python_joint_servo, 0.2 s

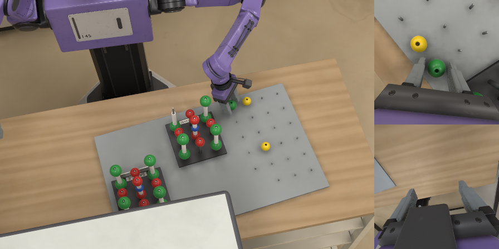R joints 155 -3 -23 77 42 -98 8, 528 -363 1089, 0 0 -100, 0 -100 0, 94. L joints 139 100 36 132 29 112 54, 388 408 829, 16 23 -96, 82 -58 0, 49. Torso joints 649. Base. Camera 1349 203 2542, -47 2 -88, 12 99 -4
right.servo_j([2.714, -0.051, -0.406, 1.339, 0.734, -1.713, 0.137])
right.gripper.move(0.094)
left.servo_j([2.430, 1.741, 0.637, 2.311, 0.503, 1.955, 0.942])
left.gripper.move(0.049)
torso.move(0.649)
base.move(0.000, 0.000, 0.000)

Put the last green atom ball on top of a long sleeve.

left.servo_j([2.430, 1.740, 0.635, 2.311, 0.503, 1.953, 0.945])
left.gripper.move(0.027)
